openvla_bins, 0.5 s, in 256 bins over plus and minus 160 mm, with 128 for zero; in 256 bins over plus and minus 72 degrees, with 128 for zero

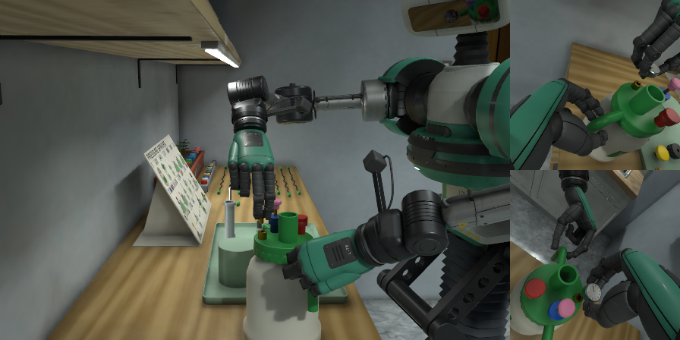R 11 66 801, 0 98 21, 7 21 -98, 22, tips 14 29 124, 24 66 125, 6 66 125, -10 43 56, -22 42 51. L 89 151 736, -8 40 91, 96 -20 17, 21, tips 15 -29 125, 24 -64 125, 6 -65 125, -10 -40 66, -21 -39 60. Base. Camera 474, 1 -98 -20

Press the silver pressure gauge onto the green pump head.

129 132 128 128 128 128 21 128 128 128 128 128 128 128 128 128 128 128 128 128 128 128 128 128 128 128 128 128 55 128 128 128 128 128 128 128 128 128 128 128 128 128 128 128 128 128 128
